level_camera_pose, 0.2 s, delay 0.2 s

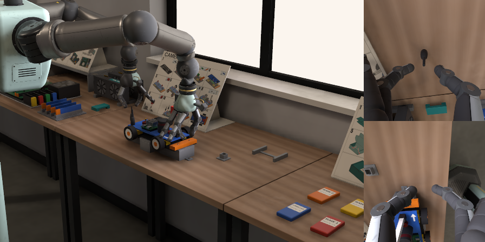R 19 695 1871, 0 100 0, -73 0 -68, 25, tips 0 -22 144, 23 102 129, 0 21 147, -23 101 131. L -227 767 2438, 0 100 0, -88 0 -47, 34, tips 0 27 145, 23 -98 133, 0 -25 146, -23 -103 129. Base. Camera 1623, 0 33 94, 100 0 0
R505674718500600500427500432025t500500500i500500500m500500500r500500500 L443692860500600500412500453034t500500500i500500500m500500500r500500500 B500500500

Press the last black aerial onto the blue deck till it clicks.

Rr500502498 L444703859500600501412500453020t500492500i500495495m500507500
